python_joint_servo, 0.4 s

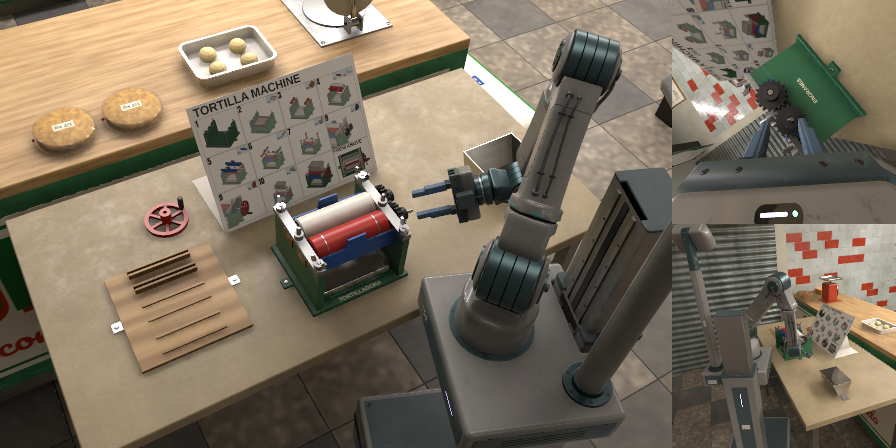R joints 123 38 8 140 66 70 -58, 138 -297 963, 96 -6 -29, -22 48 -85, 40. Torso joints 546. Base. Camera 514 683 2103, -13 -63 -76, -99 15 4
arm.servo_j([2.149, 0.658, 0.143, 2.449, 1.147, 1.216, -1.015])
arm.gripper.move(0.040)
torso.move(0.546)
base.move(0.000, 0.000, 0.000)

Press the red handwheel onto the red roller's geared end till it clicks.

arm.servo_j([2.061, 0.277, 0.155, 2.473, 1.127, 1.192, -0.799])
arm.gripper.move(0.044)
